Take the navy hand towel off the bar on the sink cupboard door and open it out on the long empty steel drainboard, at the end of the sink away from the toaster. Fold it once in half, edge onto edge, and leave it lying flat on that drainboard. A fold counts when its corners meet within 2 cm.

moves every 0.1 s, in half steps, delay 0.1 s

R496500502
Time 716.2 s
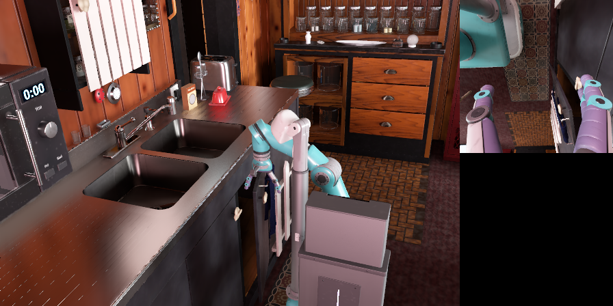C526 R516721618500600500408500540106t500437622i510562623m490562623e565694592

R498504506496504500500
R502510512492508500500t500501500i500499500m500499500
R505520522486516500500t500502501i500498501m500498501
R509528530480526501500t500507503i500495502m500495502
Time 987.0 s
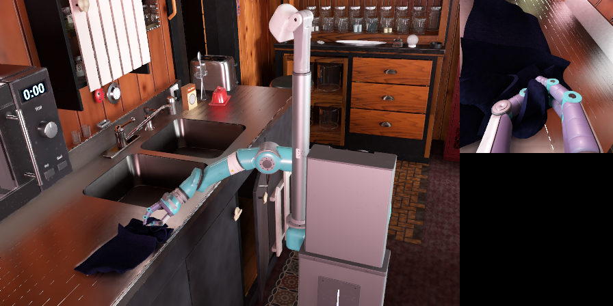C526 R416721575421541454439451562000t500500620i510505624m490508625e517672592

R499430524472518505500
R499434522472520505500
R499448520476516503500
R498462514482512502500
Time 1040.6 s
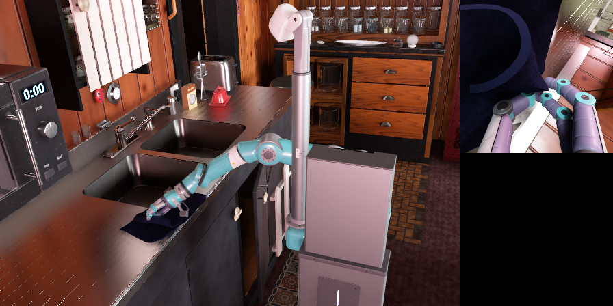C526 R417722583418548468476421443000t500501620i510515622m490499623e518669592

Rt500488502m500511500
Rt500488503i500495501m500509501
Rt500491502i500495500
R486500502t500490501i500501500m500508501
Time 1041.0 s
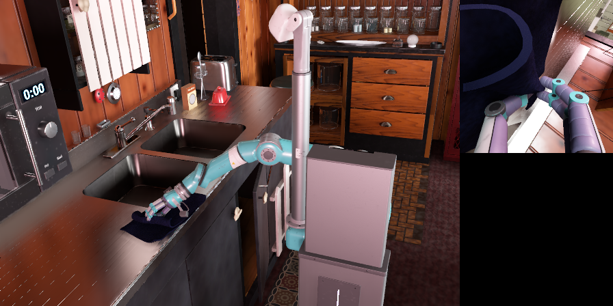C526 R417722583418548468476421443006t500489622i510510624m490507623e518669592

R484498502t500494501i500499500m500506501
R484494500t500490500i500506500m500511501
R482492496498498500500t500499500i500503500m500506501
R480488493496498500500t500497500i500508500m500507500
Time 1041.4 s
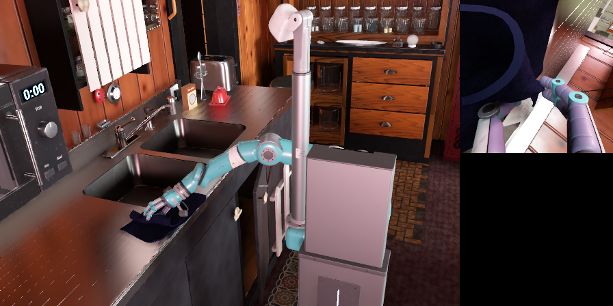C526 R416720582418548468476421444020t500480623i510513624m490516624e518669591

R478484491496498500500t500502500i500504500m500500499
R476480489496498502500t500497500i500507500m500504500
R474478487496498502500t500499500i500502500m500500499
R474474487496498502500t500495500i500506500m500506500
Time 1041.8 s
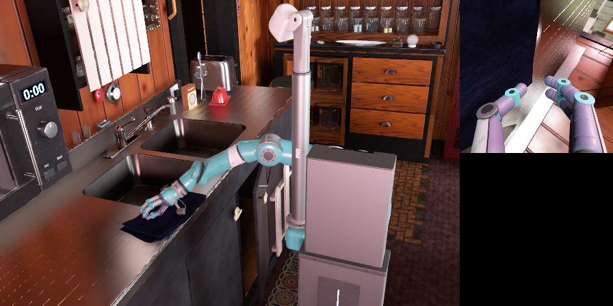C526 R414716580418546466477419446025t500480623i510519624m490519623e518669590

R476472489496498500500t500498500i500502500m500502500
R476470491496498500500t500494499i500506499m500506500
R478470495t500499499i500501499m500501500
R482472500t500496500i500505500m500505500
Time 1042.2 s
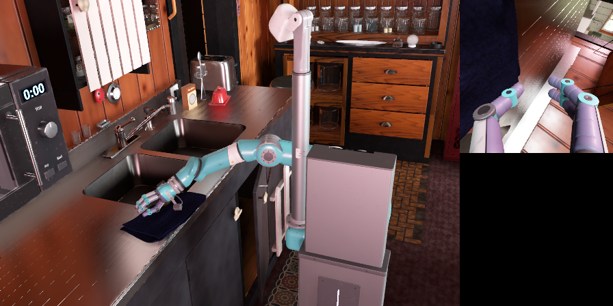C526 R412710577418545464478418447034t500475622i510523623m490523623e518669589

R484472502t500497500
R484482502
R484492502
hold
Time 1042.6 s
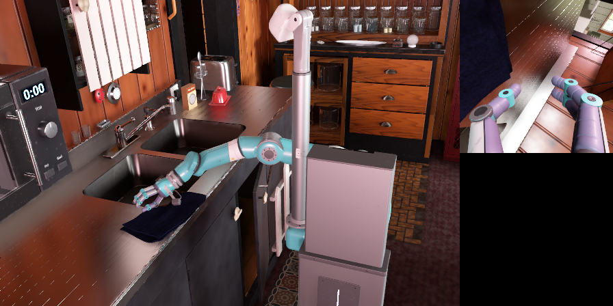C526 R412706577418545464478418447040t500472622i510526623m490527623e518667589

hold
R490502504488506496500
R494502506474514487500t500499500i500501500m500501500
R502502506460522481500
R506504506451528477500
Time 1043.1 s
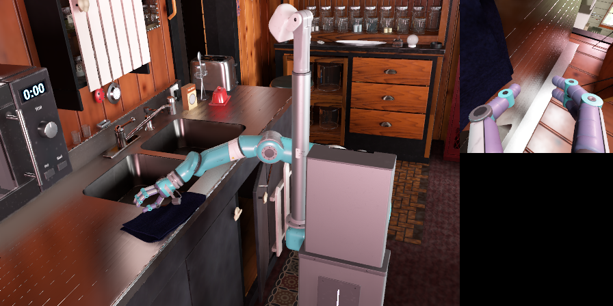C526 R413706577418545464470414459041t500472622i510527623m490527623e519664589

R510506508443530472500
R510504508443532472500t500499500i500501500m500501500
R510504508443532472500
R510506506445530473500i500501500
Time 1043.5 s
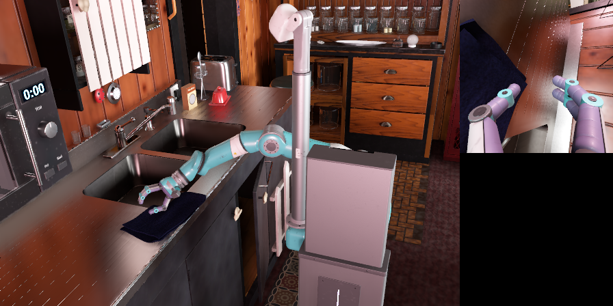C526 R418707579419546464449414504042t500471622i510527623m490528623e521658590

R512508510443530474500
R512510514445532475500t500499500i500501500m500501500
R512510516445532475500
R512512514443532472500i500501500
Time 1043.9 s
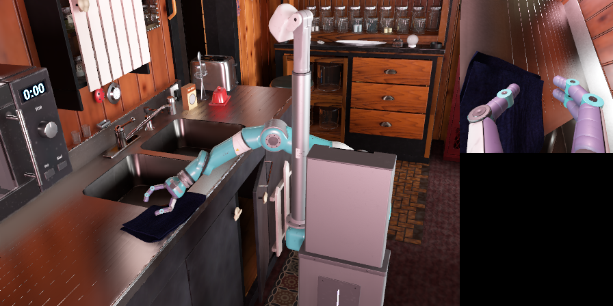C526 R422708580419547464441435549043t500471622i510528623m490528623e523655591

R512512514443532474500
R510510514447532475500
R508510512455526479500
R504508510466518485500
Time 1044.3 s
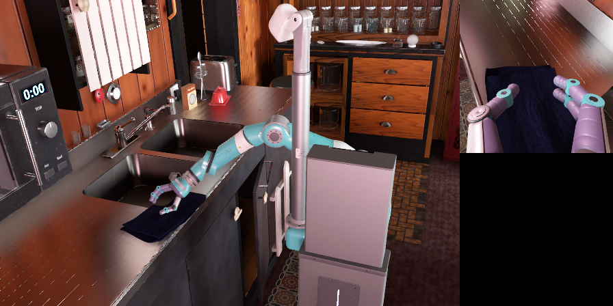C526 R426710583419547464448473581044t500470622i510529623m490529623e524652593

R498504508482510492500
hold
hold
hold
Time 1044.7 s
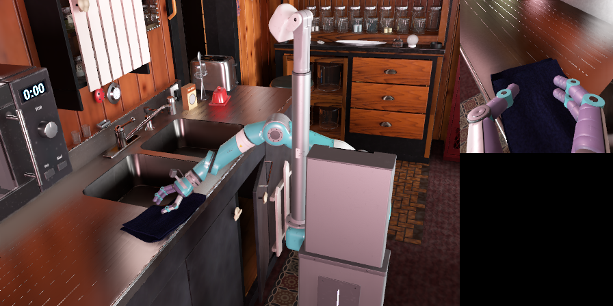C526 R427711584419547464452485587044t500470622i510529623m490529623e524652593

hold
R488510510
R482518518
R473530529498500502500
R467536535
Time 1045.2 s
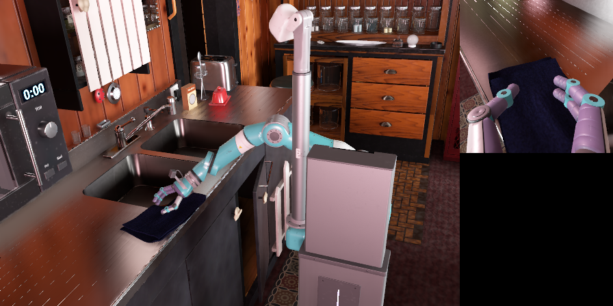C526 R426713586419547464452485586044t500470622i510529623m490529623e523657595

R467542533500500502500
R469542525500500502500
R474540511
R476534499
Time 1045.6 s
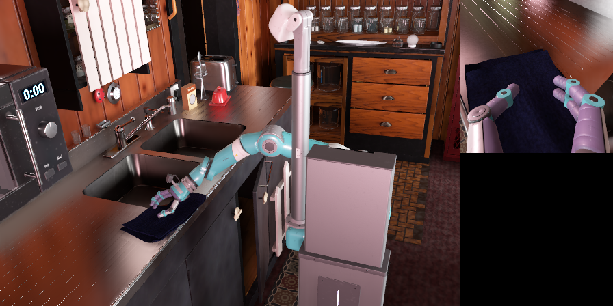C526 R421721591419545464452484587044t500470622i510529623m490529623e520668598

R478522493
R480514491
R482506494
R484506496
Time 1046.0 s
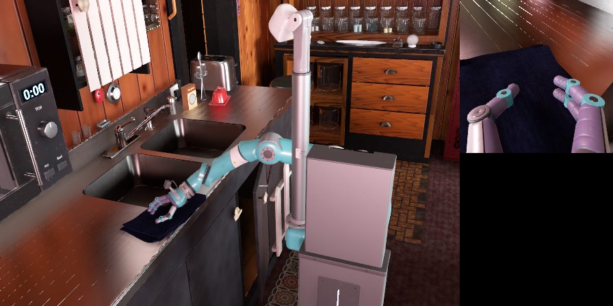C526 R419725589419545464453484587044t500470622i510529623m490529623e519671596

R484504500
hold
hold
hold
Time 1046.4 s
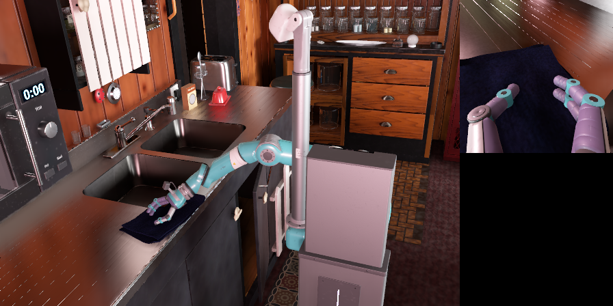C526 R419725589419545464453484587044t500470622i510529623m490529623e519672596

R488494504500500498500t500498500i500501500m500502500
R488482504502500496500t500496500i500503500m500504500
R490472504502502494500m500503500
R492466506502504490500t500496500i500504500m500504500
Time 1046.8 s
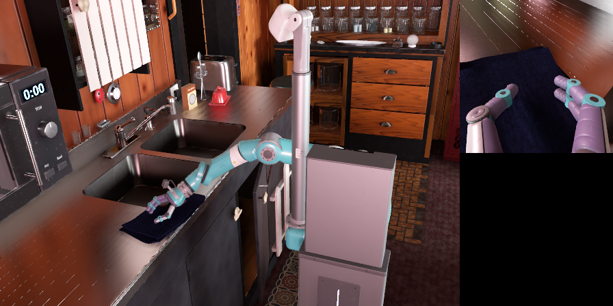C526 R419722589419548465453484587049t500468622i510530623m490531623e519669596

R496468512502508486500
R500478516502512482500t500497500i500505500m500504500
R502486518501514480500t500497500
R504490518501516480500t500496500i500504500m500504500
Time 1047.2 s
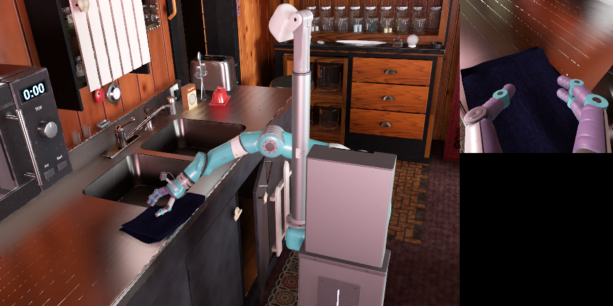C526 R421717591423557472458488590056t500464622i510535623m490535623e521662595

R503490520501518480500i500503500
R505490520503518478500t500496500i500504500m500504500
R505492520503518478500
R505492520503518480500t500496500i500504500m500504500
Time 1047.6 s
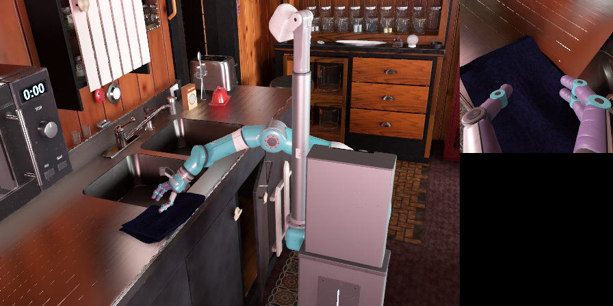C526 R425715595429569482469493595064t500460622i510539623m490538623e522657593

R503494520500520482500
R503494520500522482500t500497500i500504500m500504500
R501498520498524486500
R499502520496524490500t500497500i500503500m500503500
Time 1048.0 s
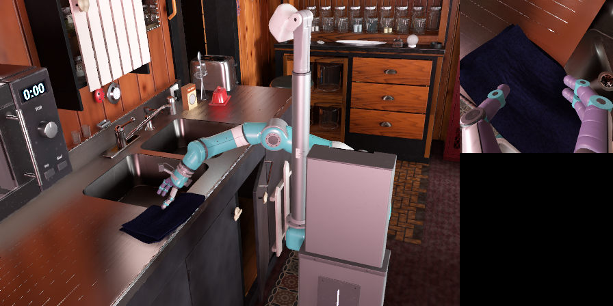C526 R427713599436576493483495599071t500457622i510542623m490542623e523656592

R500504518496524492500
R500506518496526492500t500497500i500502500m500503500
R500506518496526494500i500502500m500502500
R500506518496526494500t500498500i500503500m500503500
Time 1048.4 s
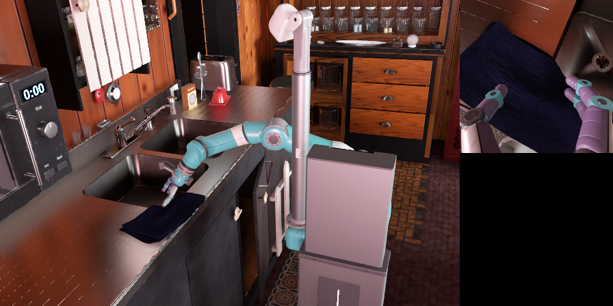C526 R429714603439580502502499600076t500454622i510544624m490545623e523655591

R500506518494526494500m500502500
R497506520494528494500t500498500i500503500m500502500
R497504520496528492500t500498500
R497504520496526492500t500497500i500502500m500502500
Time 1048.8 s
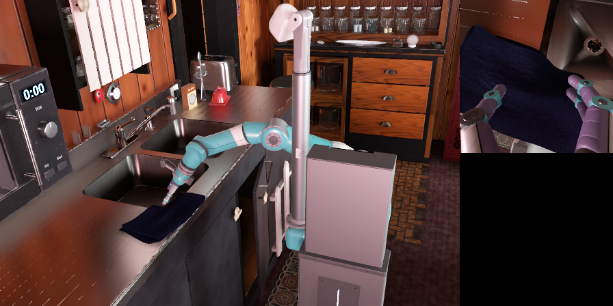C526 R431715607444582510521502598081t500452622i510547624m490547623e522656591

R497504520496526494500m500502500
R497506520496526494500t500497500i500502500m500503500
R498506518496526494500t500498500
R495504520496526494500t500498500i500503500m500503500
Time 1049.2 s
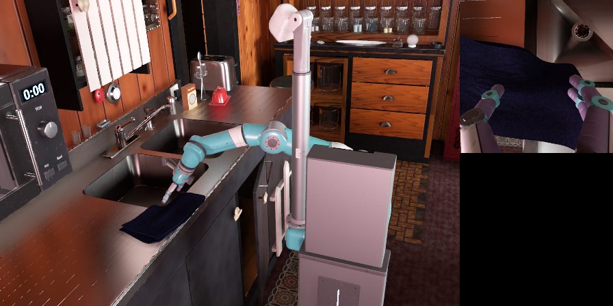C526 R433716610451585518539504592086t500449622i510549624m490549623e521658590

R493504520496526494500
R494504518496524494500t500498500
R492504514496518496500t500499500
R490504512498512496500
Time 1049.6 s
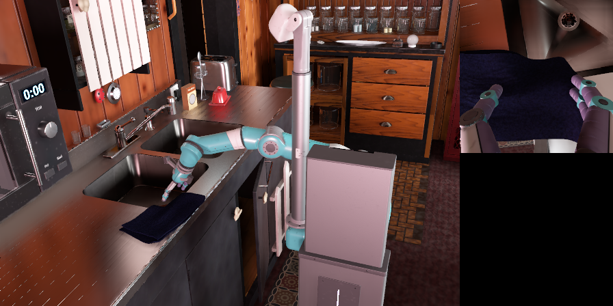C526 R434716613457587523554505584089t500447622i510551624m490551623e520663591

hold
R486500506500502500500
hold
hold
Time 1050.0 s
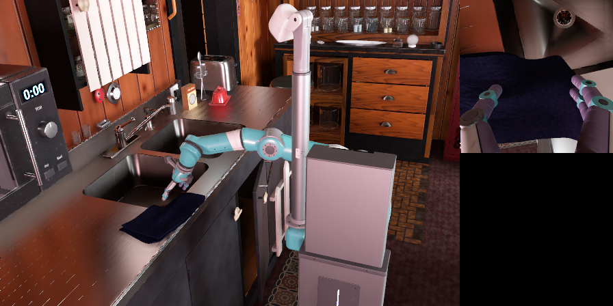C526 R435716614458588524557505582089t500447622i510551624m490551623e519663591

R488506508498500500500
R490510510496500500500t500501500i500501500
R490514510494500502500i500500499m500499500
R488516506494500504500
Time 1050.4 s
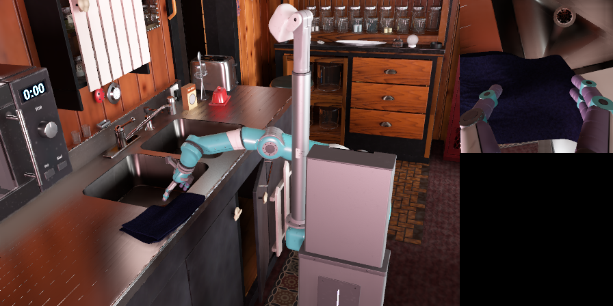C526 R435718615457588521556507582089t500448622i510551624m490551623e520663592

R486516502494500504500
R484514500496500504500
R482514498496500502500
R482514496496500502500
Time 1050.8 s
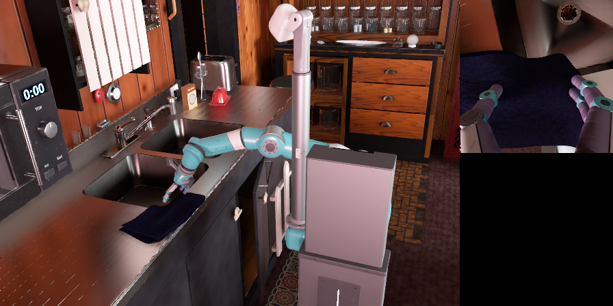C526 R434721614455587518556512582088t500448622i510551623m490550623e520663592

R482514496
R482512496498500502500
R484510496
R486510498498500500500
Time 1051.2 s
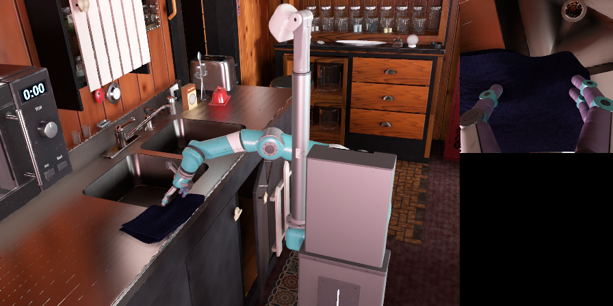C526 R433723612454587517556514582088t500448622i510551623m490551623e520664592

hold
hold
R486504504
hold
Rm500499500
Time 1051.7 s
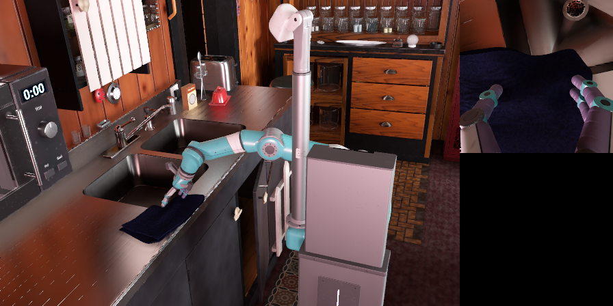C526 R433723612454587517556514582089t500448622i510551623m490551623e519664592

hold
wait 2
R486508502504500496500
R484512502510500492500
R482512502514500490500
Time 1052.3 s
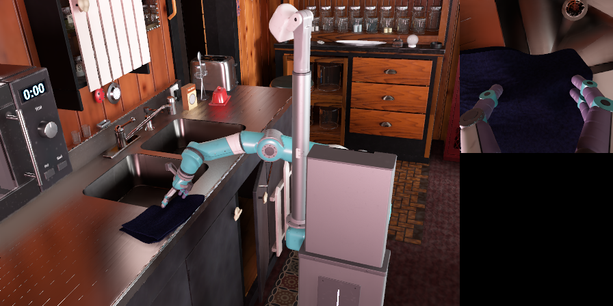C526 R433724612456588520556510582089t500448622i510551623m490551623e519667591

R480512501514500492500m500498500
R480512501512500494500
R482510504512500496500
R482510504510500496500m500498501
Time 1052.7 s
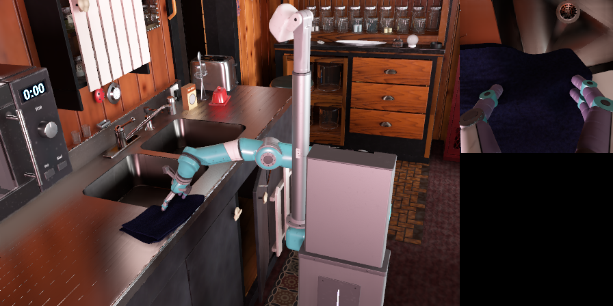C526 R433725611460587528556499583088t500448622i510551623m490550622e517672588

R480508503506500498500m500499501
hold
Rt500498500i500502500m500501501
R480506503
R480506501t500495500i500503500m500504501
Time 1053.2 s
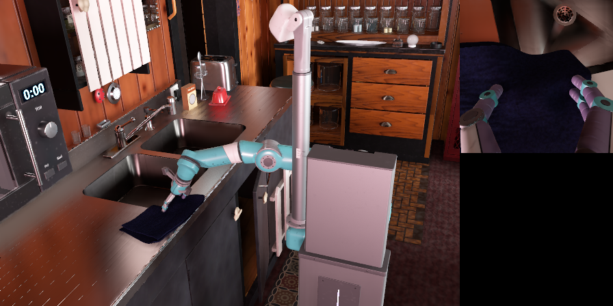C526 R433725611461587531556496583089t500448622i510552623m490551623e517673587

R478508501t500495500
R478506501500500502500t500495499i500503500m500504500
R478506501t500495499i500503500m500504500
R478508501t500495499m500504500
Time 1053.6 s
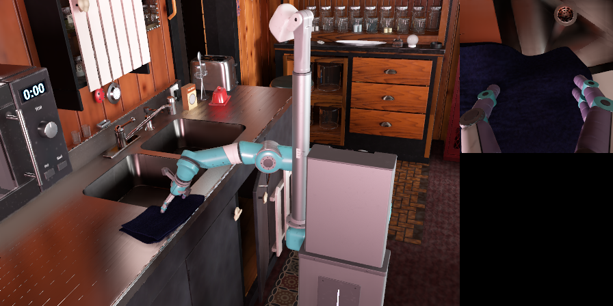C526 R433725611460586531556497583097t500444622i510555623m490555624e517672587

hold
R480506503
hold
Rt500499500
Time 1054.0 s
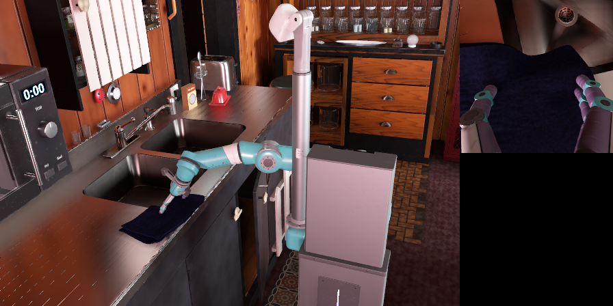C526 R432726610460586531556496583103t500440622i510557623m490558623e517673587

Rm500501499
hold
Ri500501500
R482498506
R482488506i500502500m500502500
R482480508t500499500
R486474510t500498500i500502500m500503500
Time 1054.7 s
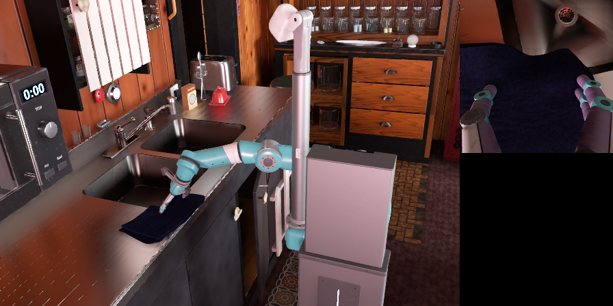C526 R432724610460586531556497583105t500440622i510558623m490559623e517672587

R496480516502500500500t500499500m500501500
R505488524506502498500t500498500i500502500m500501500
R509494528508502498500
R509498526506500500500
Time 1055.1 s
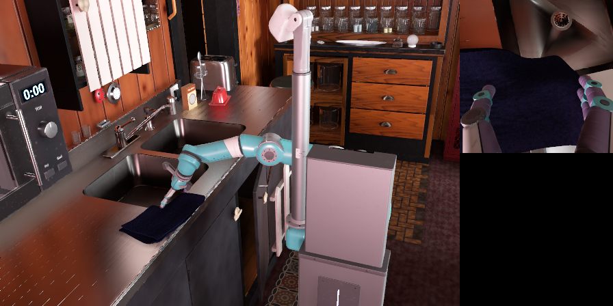C526 R435720614460585533557494582106t500438622i510561623m490561623e519664588

R503506520504500500500i500501501
R498514512504502498500
R492522506
R490524504502500498500
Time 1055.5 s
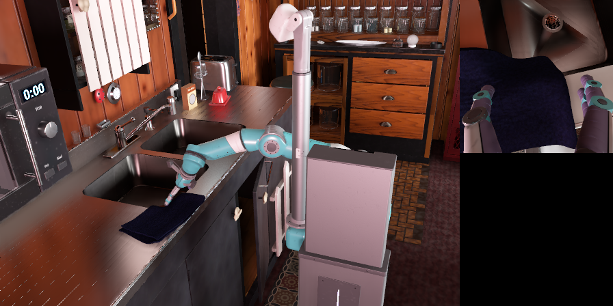C526 R438721617460584536557492582106t500437622i510562623m490562623e520661588

R490520504502500498500
R490516504502500498500t500503501i500497500m500498501
R486510500t500505502i500497501m500496502
Rt500504500i500498499m500496500
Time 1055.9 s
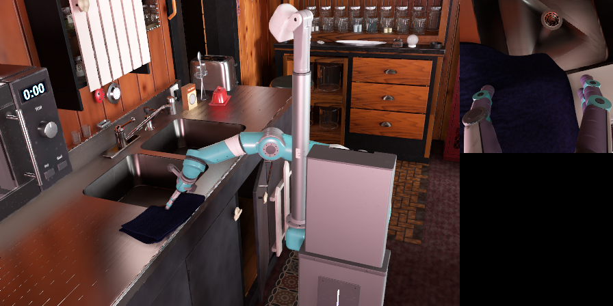C526 R438725617461584537556490582106t500438622i510560624m490561623e519663588

R486504498502500498500t500503501i500499500m500498500
R484504498t500507502i500495501m500495501
R484504498t500514503i500490502m500490502
R484504498t500515503i500489503m500489503
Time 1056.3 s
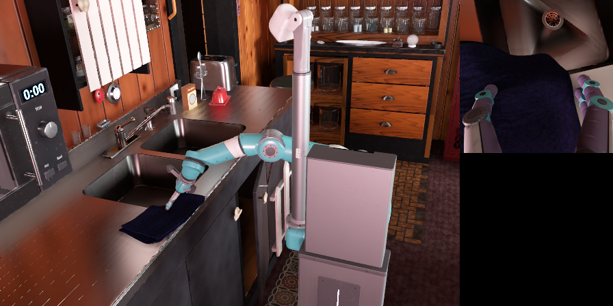C526 R437725616461584537556490582099t500443623i510557624m490556624e519664587

R484506500t500513502i500491502m500491502
R486506500t500509501i500494501m500494501
R486508500500500500500t500507500i500496500m500495500
R486508500t500506499i500496499m500496499
